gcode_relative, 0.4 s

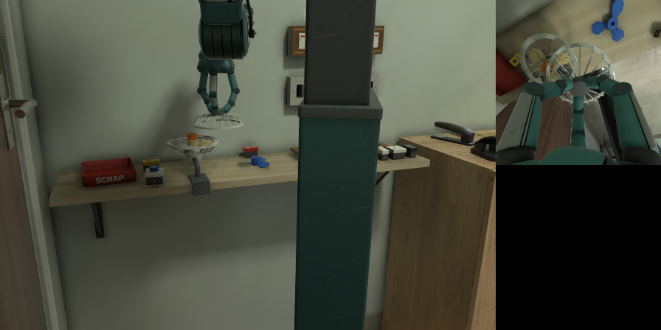R 202 -405 184, 0 -1 -100, -91 41 0, 25, tips 0 -19 152, 19 11 152, -19 11 152. Base. Camera -126 700 365, 21 -94 -28, -98 -21 -1

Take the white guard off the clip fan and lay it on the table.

G91 G1 X-62.3 Y-1.3 Z-50.5 A0.2 B0.0 C0.5 S27.6
